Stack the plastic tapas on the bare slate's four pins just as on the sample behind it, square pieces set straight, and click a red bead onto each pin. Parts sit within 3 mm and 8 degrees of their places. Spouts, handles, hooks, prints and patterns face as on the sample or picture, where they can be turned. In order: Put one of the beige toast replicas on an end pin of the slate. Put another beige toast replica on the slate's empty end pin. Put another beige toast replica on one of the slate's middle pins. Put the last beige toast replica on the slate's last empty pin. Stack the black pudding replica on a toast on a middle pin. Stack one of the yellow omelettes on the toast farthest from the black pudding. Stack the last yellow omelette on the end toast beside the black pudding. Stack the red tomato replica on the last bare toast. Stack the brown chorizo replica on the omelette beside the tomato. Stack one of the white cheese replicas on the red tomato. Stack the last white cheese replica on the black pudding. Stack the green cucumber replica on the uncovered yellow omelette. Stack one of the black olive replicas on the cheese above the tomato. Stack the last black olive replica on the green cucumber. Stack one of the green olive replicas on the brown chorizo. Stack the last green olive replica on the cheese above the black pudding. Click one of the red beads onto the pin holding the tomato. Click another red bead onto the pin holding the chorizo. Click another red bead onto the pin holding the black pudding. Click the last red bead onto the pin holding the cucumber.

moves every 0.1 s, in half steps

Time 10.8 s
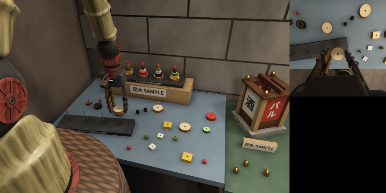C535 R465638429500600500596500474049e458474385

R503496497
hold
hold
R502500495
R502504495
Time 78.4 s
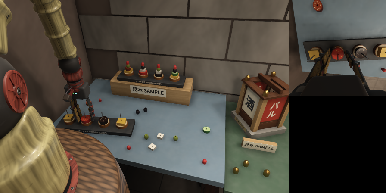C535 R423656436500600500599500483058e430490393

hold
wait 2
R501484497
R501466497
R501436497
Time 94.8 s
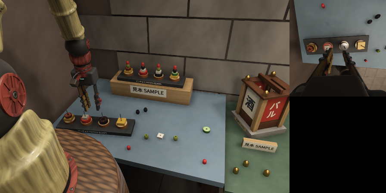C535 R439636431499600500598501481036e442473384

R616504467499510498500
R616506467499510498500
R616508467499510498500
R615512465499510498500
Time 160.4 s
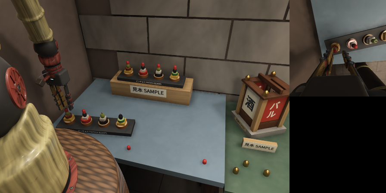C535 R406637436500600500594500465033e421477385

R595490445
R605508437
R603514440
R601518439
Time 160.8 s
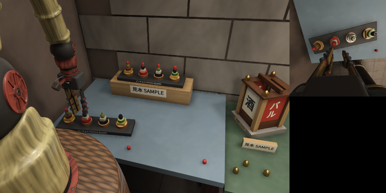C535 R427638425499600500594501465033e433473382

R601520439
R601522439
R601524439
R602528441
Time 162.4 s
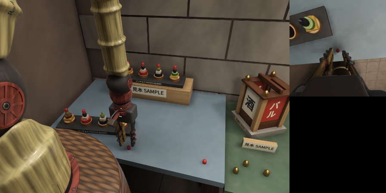C535 R474657398500600500594500465033e470484381

R501518497
R501528497
R501528497502500499474
R501524497
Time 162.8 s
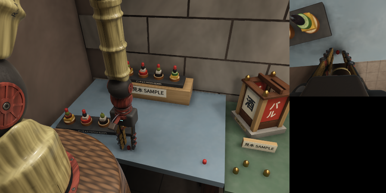C535 R474662398500600500594500465033e470489383

R501514497
R501504497
R501500497
hold
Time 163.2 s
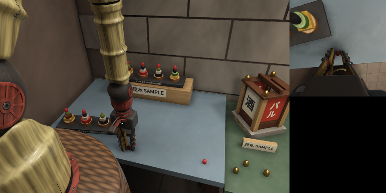C535 R474665398500600500594500465021e471492384

hold
hold
hold
R499482498
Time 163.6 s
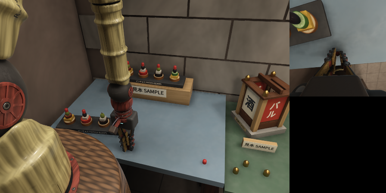C535 R474665398500600500594500465012e471492384

R498464501
R488440513
R473426529
R453424552
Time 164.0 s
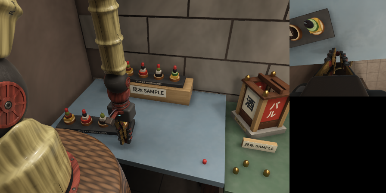C535 R472654401500600501594500465012e467482381

R438432568
R431440577
R430446582
R431454579
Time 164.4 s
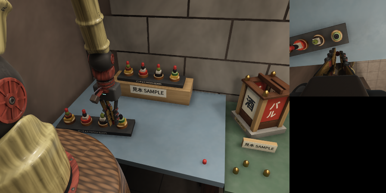C535 R458642416501600500594499465012e454474381

R436462573
R444474562
R454486549
R471500530
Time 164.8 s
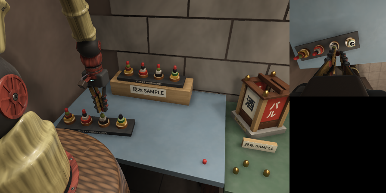C535 R446637430501600500594499465012e446473383

R487506516501500502500
R497506503
hold
hold
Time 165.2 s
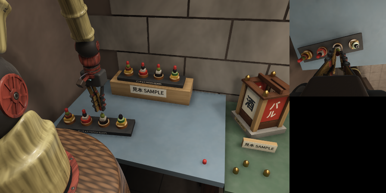C535 R444639432500600500594500465012e445475385

hold
R500504496
R500510496
R500514496
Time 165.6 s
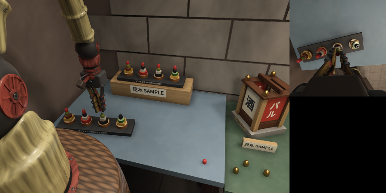C535 R444640432500600500594500465012e445476385

R501510497
R501510497
R501510497
R501512497
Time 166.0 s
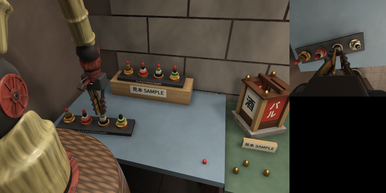C535 R444643432500600500594500465012e445478387

R501512497
R501516497
R501522497
R501528497
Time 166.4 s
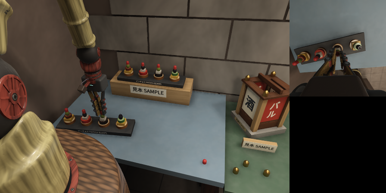C535 R444644432500600500594500465012e445480388

R501530497
R501530497
hold
hold
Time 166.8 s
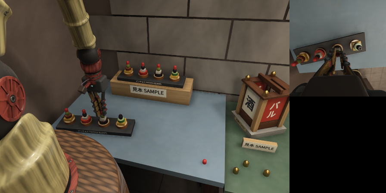C535 R444645432500600500594500465012e445481389

R500514496
R500504496
R500498496
R500492496
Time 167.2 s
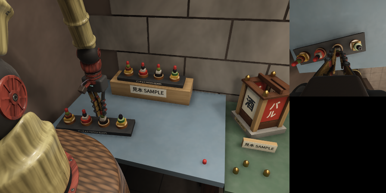C535 R444645432500600500594500465012e445481388

hold
hold
hold
R501496497
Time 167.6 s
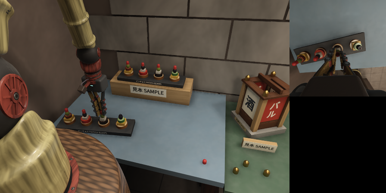C535 R444645432500600500594500465012e445480387

R501494497
R501486497
R501478497
R501476497
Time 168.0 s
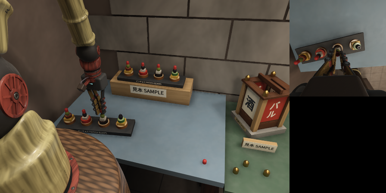C535 R444642432500600500594500465012e445478386

R500482496
R501496497
R502508499
R502520499
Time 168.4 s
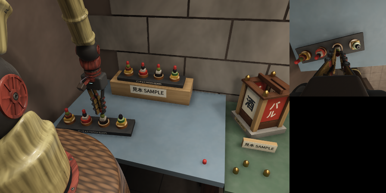C535 R444642432500600500594500465012e445478386

R501522497
R500514496
hold
hold
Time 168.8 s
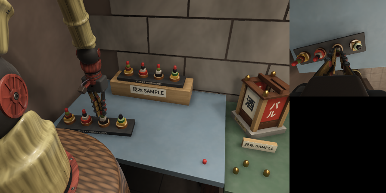C535 R444645432500600500594500465012e445480388

R501498497500500500521
R501496497
hold
hold
hold
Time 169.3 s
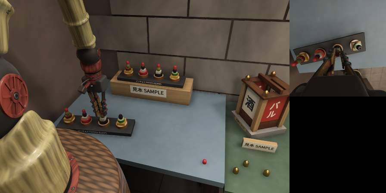C535 R444645432500600500594500465021e445480388

hold
hold
hold
hold
R501484497
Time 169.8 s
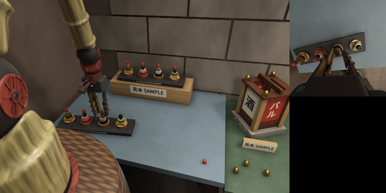C535 R444645432500600500594500465033e445480388

R499472498500500500467
R496464500
R491468499
R494478500
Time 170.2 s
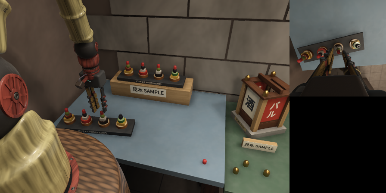C535 R443639432500600500594500465030e444476385

R497490499
hold
hold
hold
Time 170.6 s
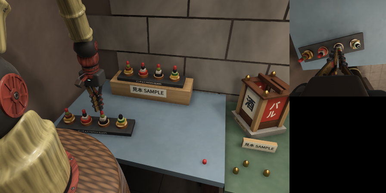C535 R443639432500600500594500465000e444475385

hold
hold
hold
R501502497
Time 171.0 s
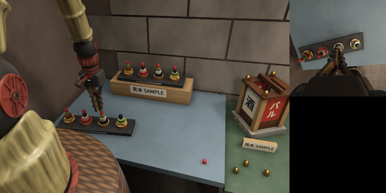C535 R443639432500600500594500465000e444475385

R501508497
R501512497
R501514497
R501514497
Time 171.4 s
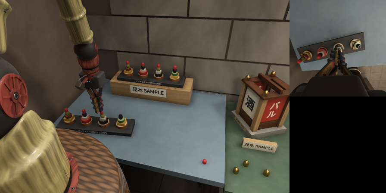C535 R443641432500600500594500465000e444477386

R501522497
R501528497
R501534497
hold
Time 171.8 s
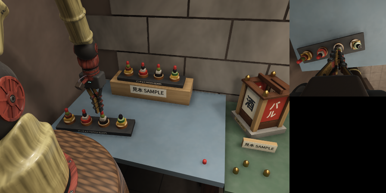C535 R443641432501600500594499465000e443478387

R501534497
hold
hold
R501518497
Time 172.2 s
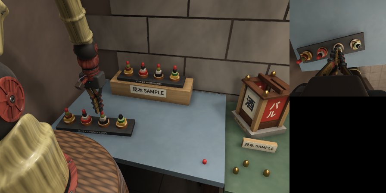C535 R443641432501600500594499465000e443478387

R501504497501500502533
R501490497
R501480497
R502480493
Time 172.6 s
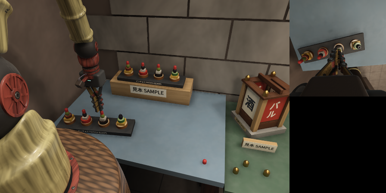C535 R443639433501600499594499465000e444477386

hold
hold
hold
hold
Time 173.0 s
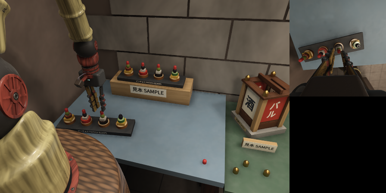C535 R443638432500600500594500465029e444475385

hold
R501496497
hold
R500496496
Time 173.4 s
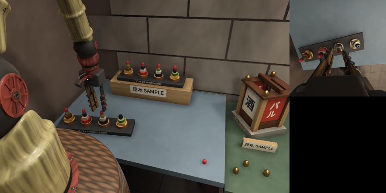C535 R443638432500600500594500465033e444475385

hold
hold
R507500495
R511504494
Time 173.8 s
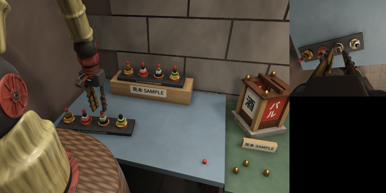C535 R444639432500600500594500465033e444475385

R511514494
R505522496501500502474
R501522497
R499514498
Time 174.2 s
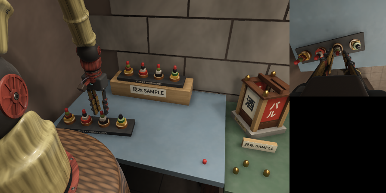C535 R444643432500600500594500465033e445479387

R501506497
hold
hold
hold
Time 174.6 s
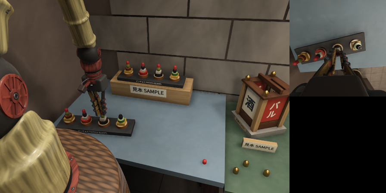C535 R444644432500600500594500465013e445479387

hold
hold
R501494497
hold
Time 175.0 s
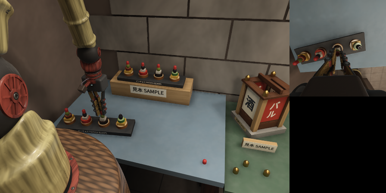C535 R444644432500600500594500465012e445479387

R501492497
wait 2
R501494497500500500521
R501496497
hold
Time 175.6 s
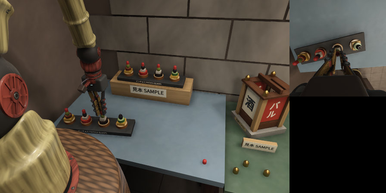C535 R444644432500600500594500465012e445479387

hold
hold
hold
hold
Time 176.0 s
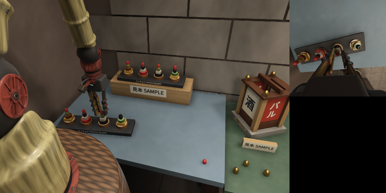C535 R445644432500600500594500465030e445479387

hold
hold
R501484497
R505470496
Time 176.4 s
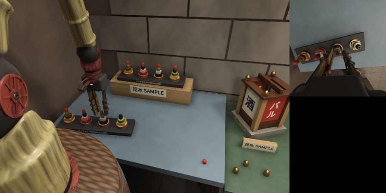C535 R444643432500600500594500465033e445479387

R525456486
R549456471
R576470457
R594490448
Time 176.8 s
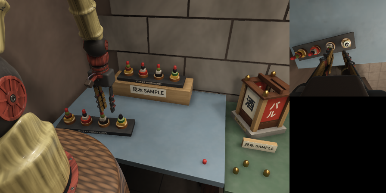C535 R456636426499600500594501465033e451472381

R601504445
R601508445499500498500
R601510445
R601512445
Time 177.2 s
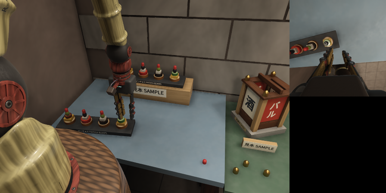C535 R477638415499600500594501465033e465471377

R600514443
R602514443
R603514444
R601516445
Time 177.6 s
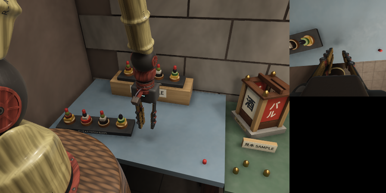C535 R497641404499600500594501465033e480473373

R601518445
R601520445
R601520445
R599520446
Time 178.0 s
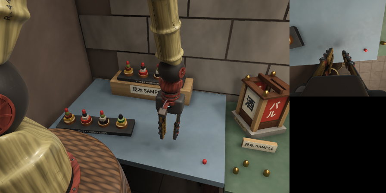C535 R518646393499600500594501465033e495477366

R599522446
R597524446
R593526450
R583526454
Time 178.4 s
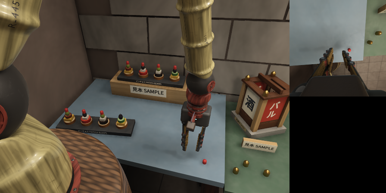C535 R538651383499600500594501465033e509483359

R569524461
R553520471
R532516484
R514514491
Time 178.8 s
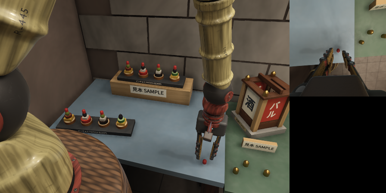C535 R548656378499600500594501465033e517489354

R503506497
R499500498
hold
hold
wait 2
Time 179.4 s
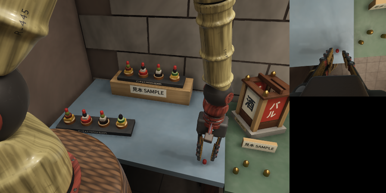C535 R548657377499600500594501465033e518490354

R496496500
R494496500
hold
hold
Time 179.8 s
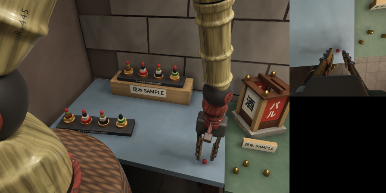C535 R548657378500600500594500465033e517490354

hold
R497508499
R497518499
R497528499
R500528500501500497474
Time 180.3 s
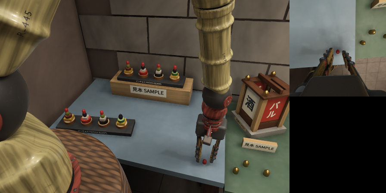C535 R548661378499600500594501465033e518493355

R497522499
R497512499
R497504499500500500500
R497500497
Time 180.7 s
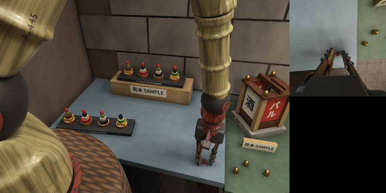C535 R547665378500600500594500465026e519496356

hold
hold
hold
hold
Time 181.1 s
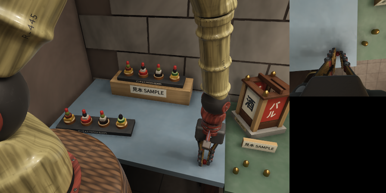C535 R548665377500600500594500465013e519497356

R497482499
R494466502
R477448513
R452440526
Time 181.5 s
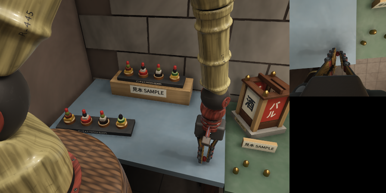C535 R546659378500600500594500465012e517491356

R426442543
R410452555
R402462558
R402466558
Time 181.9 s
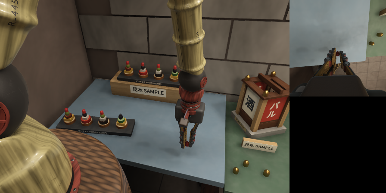C535 R529649389501600500594499465012e504482362

R400468559
R400468559
R400472559
R398474559
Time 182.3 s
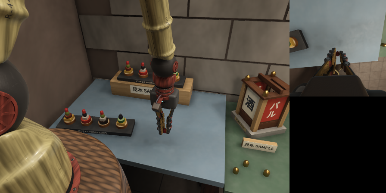C535 R509643401501600500594499465012e489476370

R399476561
R399476561
R400478559501500504500
R401480561
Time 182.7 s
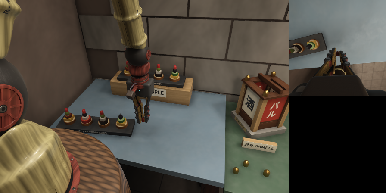C535 R489639414501600500594499465012e473473376

R405484559
R411488554
R425494545
R442500534
